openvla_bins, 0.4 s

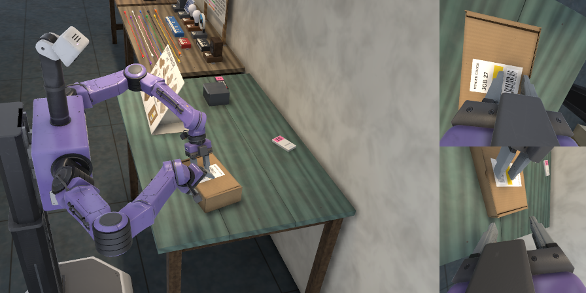R -60 133 1612, 41 24 88, 66 -74 -11, 71. L -72 97 1772, 10 94 32, -87 24 -44, 40. Base. Camera 1229, 7 -81 -59

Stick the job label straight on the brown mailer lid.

133 126 117 128 128 129 255 99 71 144 128 128 128 254 128 128 128
